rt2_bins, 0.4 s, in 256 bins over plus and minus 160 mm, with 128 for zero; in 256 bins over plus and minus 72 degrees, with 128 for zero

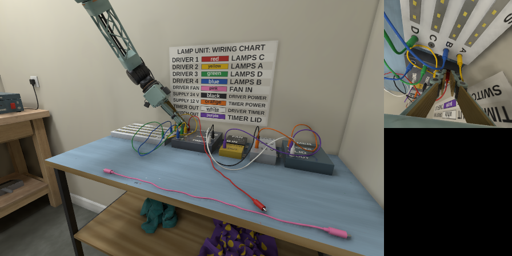R 972 -281 908, 18 -63 -75, 96 28 0, 12. Camera 185 -648 1155, 89 36 -29, 38 -92 0

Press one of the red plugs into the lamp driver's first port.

0 128 128 136 127 128 128 255
